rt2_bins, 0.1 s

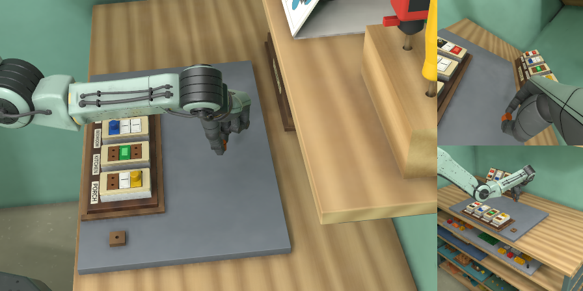R 698 -135 100, 1 -1 -100, 57 82 0, 3, tips 19 40 148, 22 72 150, 8 52 79, -14 50 71. Camera 460 -1171 1071, 16 72 -68, 96 -26 -5

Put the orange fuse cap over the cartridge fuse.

0 121 137 130 128 129 118 255 128 128 128 128 128 128 128 129 127 128 128 128
